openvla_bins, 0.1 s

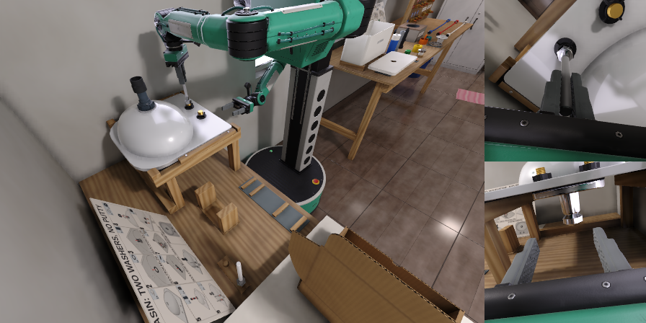R -65 -252 1114, -70 43 -57, -71 -47 53, 66. L -243 -333 917, 5 71 70, -20 70 -69, 11. Base. Camera 751, -5 -71 -70

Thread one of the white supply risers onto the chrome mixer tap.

128 128 128 128 128 128 154 128 128 128 128 128 128 0 128 128 128
